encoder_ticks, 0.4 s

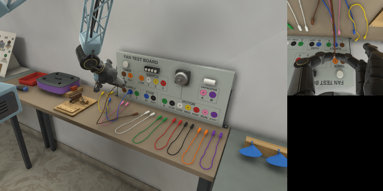R joints 48 53 38 131 17 -41 -132, 705 -132 165, 69 -9 -71, 15 99 3, 4, tips 0 -17 159, 30 94 176, 0 10 162, -30 94 176. Torso joints 644. Camera -171 -590 601, 84 29 -45, 34 -94 2
2588,2647,2483,3533,2243,1579,551,4,0,-17,159,30,94,176,0,10,162,-30,94,176,644

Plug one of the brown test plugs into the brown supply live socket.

2504,2759,2451,3454,2264,1549,535,0,0,3,144,30,94,176,0,-21,137,-30,94,177,645
